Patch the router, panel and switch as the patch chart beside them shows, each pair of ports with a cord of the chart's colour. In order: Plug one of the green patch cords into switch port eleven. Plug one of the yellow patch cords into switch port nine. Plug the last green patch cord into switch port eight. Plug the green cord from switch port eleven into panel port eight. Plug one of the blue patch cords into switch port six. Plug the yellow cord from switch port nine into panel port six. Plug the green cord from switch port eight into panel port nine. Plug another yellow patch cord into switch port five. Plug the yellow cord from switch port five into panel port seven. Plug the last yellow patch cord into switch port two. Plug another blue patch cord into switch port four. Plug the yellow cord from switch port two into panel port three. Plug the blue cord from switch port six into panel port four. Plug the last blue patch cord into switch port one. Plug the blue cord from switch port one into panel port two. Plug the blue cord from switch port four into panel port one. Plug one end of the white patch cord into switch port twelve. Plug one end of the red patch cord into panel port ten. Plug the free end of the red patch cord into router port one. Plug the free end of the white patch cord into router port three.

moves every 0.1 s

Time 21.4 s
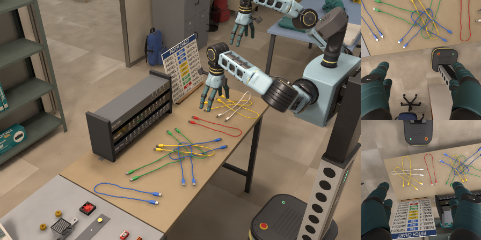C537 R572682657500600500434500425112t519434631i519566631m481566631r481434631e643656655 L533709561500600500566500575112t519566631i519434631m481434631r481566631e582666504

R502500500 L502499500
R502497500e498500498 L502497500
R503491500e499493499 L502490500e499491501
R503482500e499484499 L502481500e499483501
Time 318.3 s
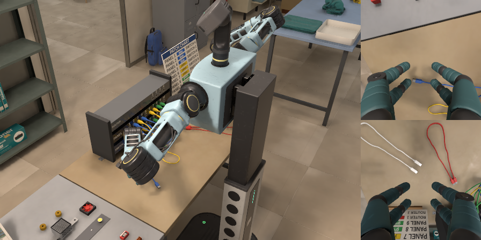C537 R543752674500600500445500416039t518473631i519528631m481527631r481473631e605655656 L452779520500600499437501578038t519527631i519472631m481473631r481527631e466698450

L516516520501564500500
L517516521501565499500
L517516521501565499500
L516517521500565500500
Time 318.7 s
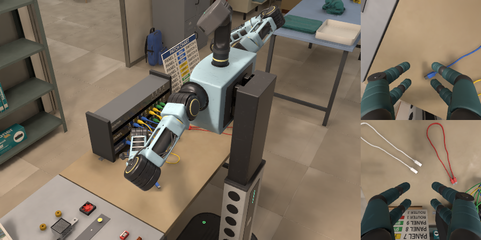C537 R543752674500600500445500416039t518473631i519528631m481527631r481473631e605655655 L457785528500600500510500599038t519527631i519472631m481473631r481527631e467710455

L516517521500565500500
L518519523500564500500
L519522524501560500500
L520523524501544500500
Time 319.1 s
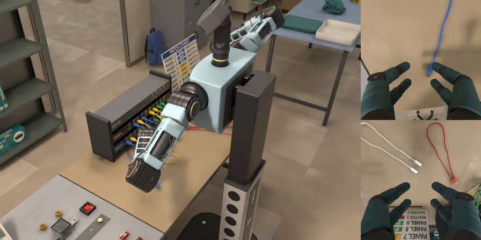C537 R543752674500600500445500416039t518473631i519528631m481527631r481473631e605655655 L463792536500600499576501565038t519527631i519472631m481473631r481527631e466719462

L517522522501525500500
L512515515500510500500
hold
hold
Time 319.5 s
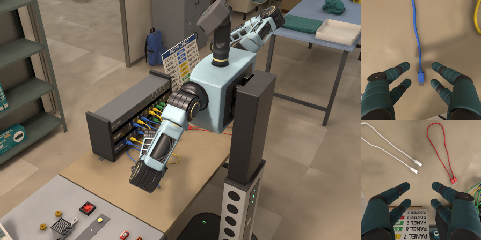C537 R543752674500600500445500416039t518473631i519528631m481527631r481473631e605655655 L468798542500600499589501546038t519527631i519472631m481473631r481527631e468726467

hold
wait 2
L500500498
hold
hold
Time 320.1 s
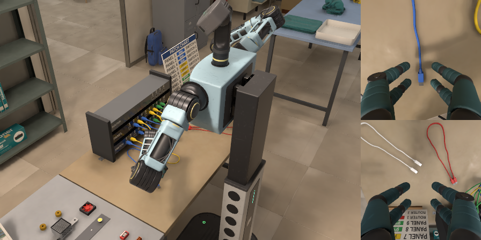C537 R543752674500600500445500416039t518473631i519528631m481527631r481473631e605655656 L467798542500600500589501546038t519527631i519472631m481473631r481527631e468726467

hold
L500508498501497500500t500495500i500505500m500505500r500495500
L500515497501495499500
L500520497501495499500t500495500i500505500m500505500
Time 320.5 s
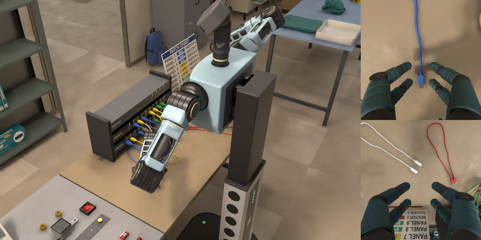C537 R543752674500600500445500416039t518473631i519528631m481527631r481473631e605655656 L467801541500600500587500549031t519523631i519476631m481477631r481524631e468726467

L500518497t500495500i500505500m500505500r500495500
L500513498t500495500i500505500m500505500r500495500
L501507499t500495500i500505500m500505500
Lt500495500i500505500m500505500r500495500
